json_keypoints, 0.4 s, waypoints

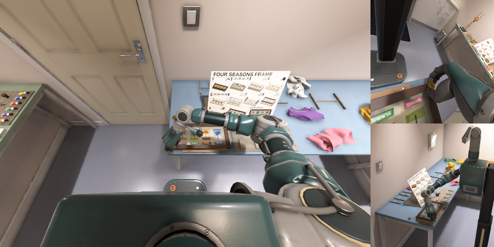R 326 59 835, 2 1 -100, -74 67 0, 15, tips 16 33 123, 24 61 124, 6 64 125, -10 41 57, -22 41 52. Base. Head 0 62. Camera 117 -3 1493, 47 0 -88, 0 -100 0
{"arm": {"points": [324.4, 57.9, 954.8, 339.1, 47.7, 834.9, 313.5, 70.9, 834.8], "thumb": [16.3, 32.9, 123.3], "index": [23.9, 60.6, 124.3], "middle": [6.2, 64.3, 124.7], "ring": [-9.6, 41.0, 57.2], "little": [-21.6, 41.4, 51.5]}, "base": [0.0, 0.0, 0.000], "head": [0.001, 1.081]}

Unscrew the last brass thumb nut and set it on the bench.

{"arm": {"points": [327.7, 60.2, 952.6, 338.3, 61.8, 832.6, 318.4, 59.3, 832.5], "thumb": [14.2, 40.3, 121.7], "index": [22.9, 58.4, 123.8], "middle": [6.3, 60.2, 123.7], "ring": [-10.6, 42.0, 56.2], "little": [-21.3, 41.2, 51.4]}, "base": [0.1, 0.0, 0.000]}
